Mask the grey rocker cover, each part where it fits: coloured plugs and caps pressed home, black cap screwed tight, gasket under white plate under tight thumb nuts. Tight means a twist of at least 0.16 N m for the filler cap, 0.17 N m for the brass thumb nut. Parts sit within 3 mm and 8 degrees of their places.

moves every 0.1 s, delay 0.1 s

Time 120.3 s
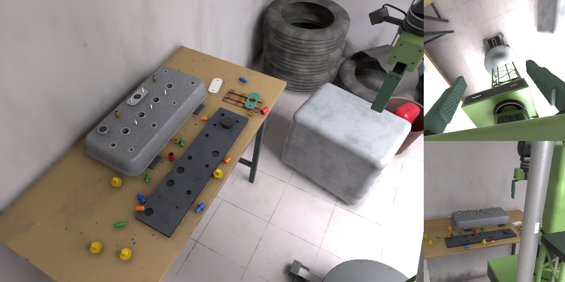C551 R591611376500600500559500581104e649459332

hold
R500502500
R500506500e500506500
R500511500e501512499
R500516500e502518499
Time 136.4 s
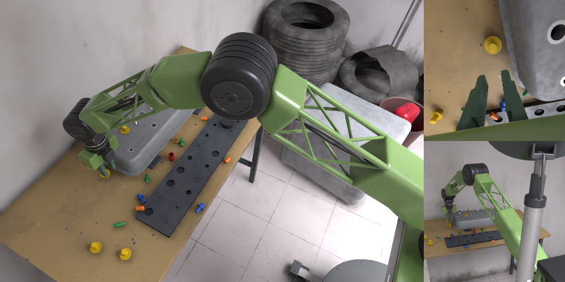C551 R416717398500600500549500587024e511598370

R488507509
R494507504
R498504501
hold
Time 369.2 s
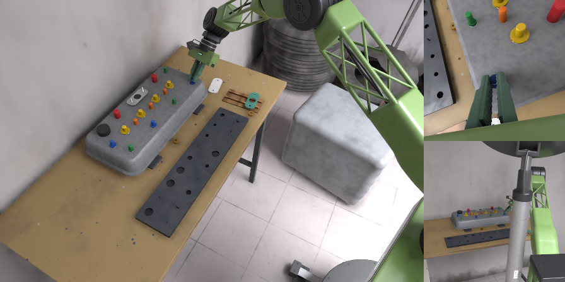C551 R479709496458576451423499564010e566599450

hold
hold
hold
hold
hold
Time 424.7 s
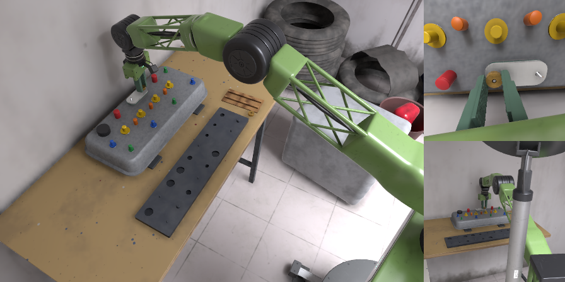C551 R434707483501600500467500406023e527617420

R500500500500500500500
hold
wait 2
R499500500500490500510
R498499500500480501500
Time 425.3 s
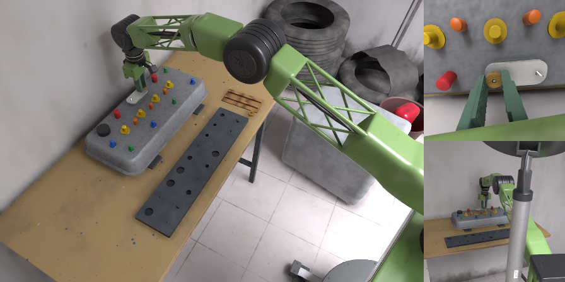C551 R434707483501600500471500404023e527617420

R498499499500470501500
R500499499500462500500
R500500500500459500500
R500500500500459500500
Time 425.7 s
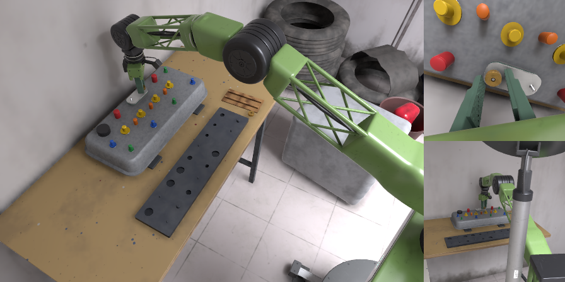C551 R434707483500600500522500403033e527617420

R501500500500459500500
R501500499500459500500
R501500500500459500500
R500500500501459500500
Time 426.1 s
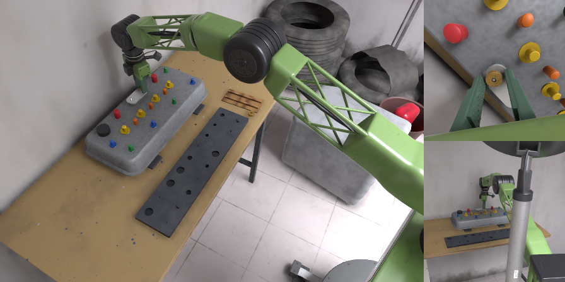C551 R434707483500600500574500433033e527616420

R500500500501458500500
R501500499500458500500
R501501500500459500500
R501501500500459500500
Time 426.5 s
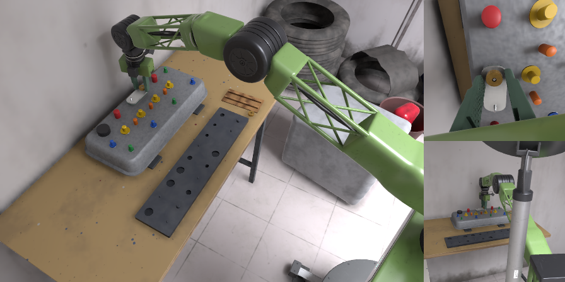C551 R434707483499600501599501488033e527615419

R501500500500459500500
R501500500500459500500
R500500500500459500500
R500500500501459500500
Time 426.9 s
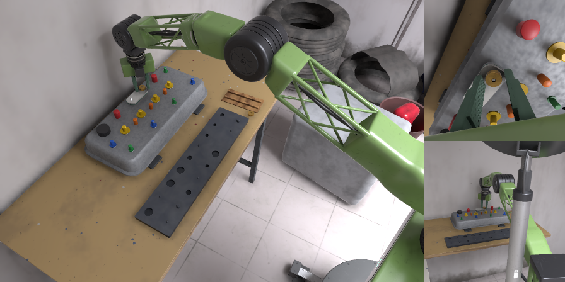C551 R435707483499600500588501547033e527615419

R500500501501459500500
R500500500500459500500
R500501501500459500500
R501500501500459500500
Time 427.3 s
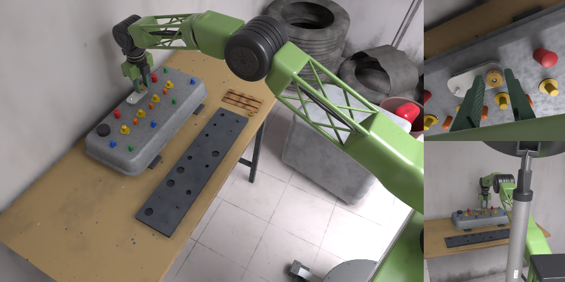C551 R435707483499600500545500589033e528614420

R501499500500458500500
R500501500500458500500
R499501501501459500500
R500500501501459500500
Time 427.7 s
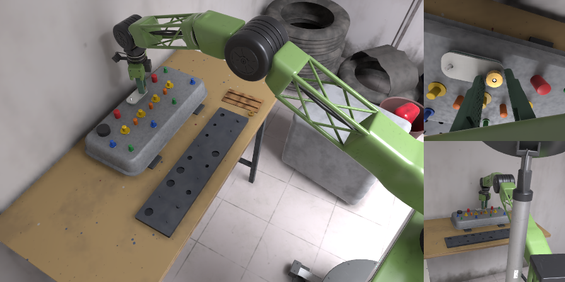C551 R435707483499600500486500599033e528615420

R500500500500459500500
R500500501500459500500
R499500501500459500500
R499500500500459500500
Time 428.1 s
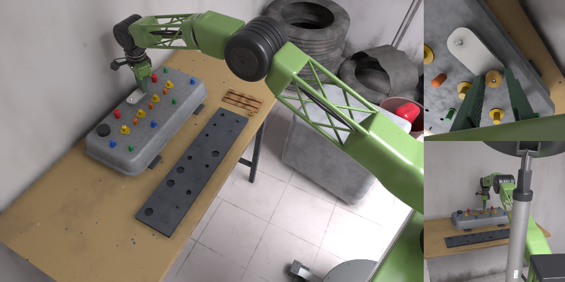C551 R435707484499600499432500573033e528616420

R500500500501459500500
R500500500501459500500
R500499500500459500500
R499501500500460500480
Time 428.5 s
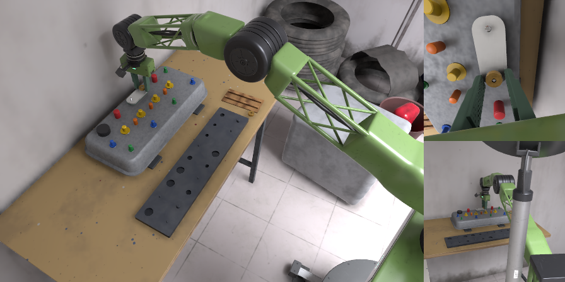C551 R434707484499600499402499521033e527616420

R499501500500466500500
R499499500500475500500
R499499500500486500500
R500499500500497500500
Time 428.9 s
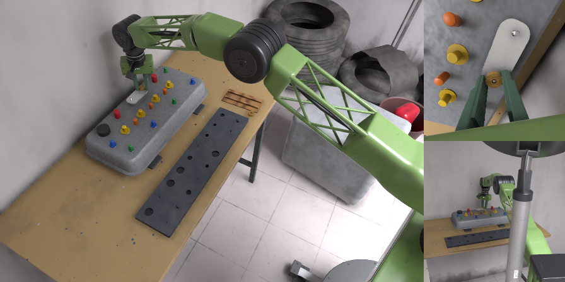C551 R434707484500600499402499483024e527617420

R500499500500509500500
R500499501500519500500
R500499500500530500500
R500499500500538500500
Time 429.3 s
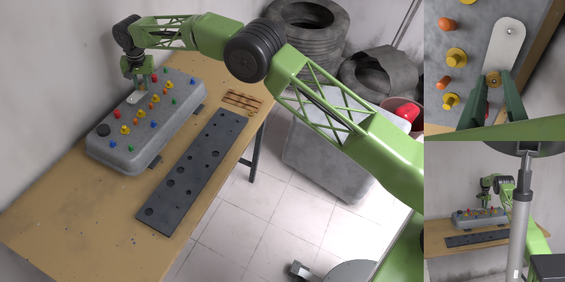C551 R434707484499600499400499508024e527616420

R500499500500541500500
R500499500500541500500
R500499500500541500500
R500499500500542500500
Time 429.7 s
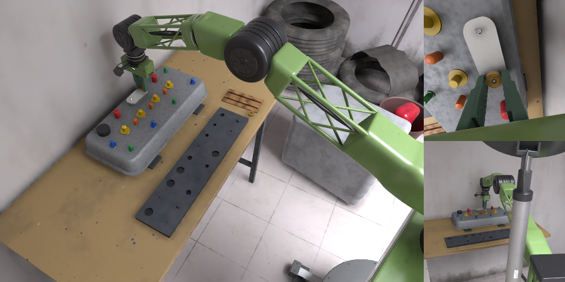C551 R435707483499600500422499563024e527616420

R500499500500542500500
R500499500500541500500
R500499499500541500500
R500499499500542500500
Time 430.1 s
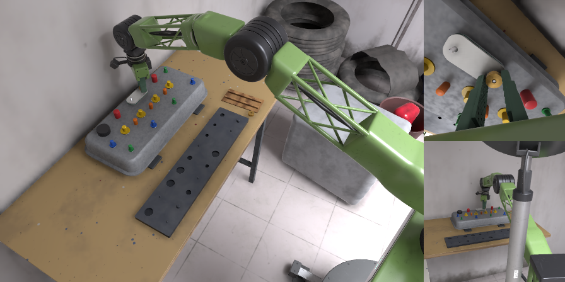C551 R435707483499600500473499596024e528615420

R500499499499542500500
R500499499499541500500
R500499499500541500500
R500499499499541500500
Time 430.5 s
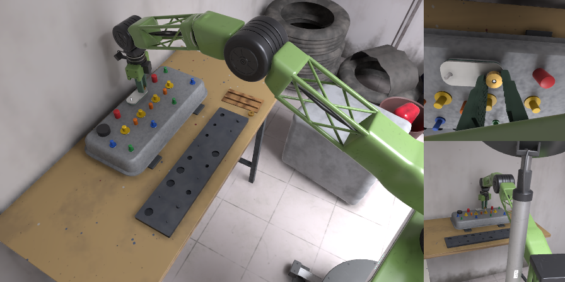C551 R435707483499600501533499594024e527615419

R500499499499541501500
R500499499500541501500
R499499499499542500500
R499499499499542500500
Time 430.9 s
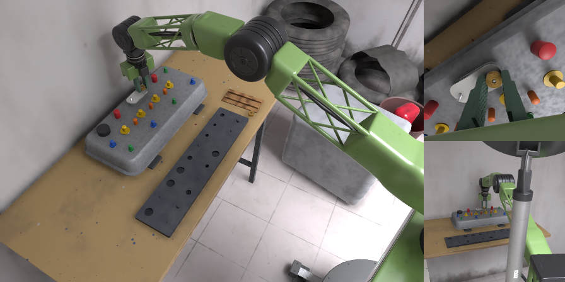C551 R435707483500600501582500558024e527615419

R499499499499541501500
R499499499500541501500
R499499500500541501500
R499498500500541501500
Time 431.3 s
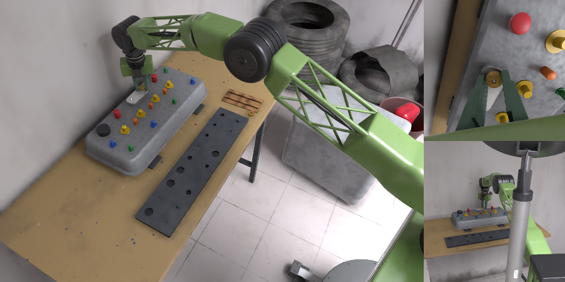C551 R434707483500600501600500501024e527615419

R499498500500541501500
R499498500500542501500
R499498500500542501500
R499498500500541501500
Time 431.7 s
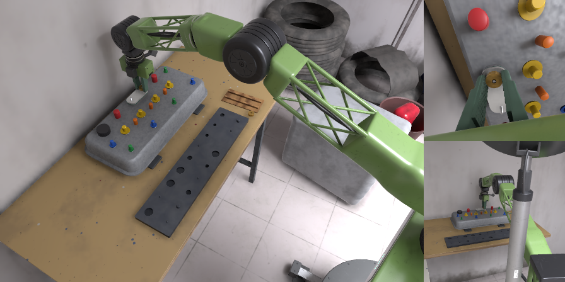C551 R434707483501600501582500443024e527616419

R499498500500541501500
R499498500500541501500
R499498500500542501500
R499498500500542501500
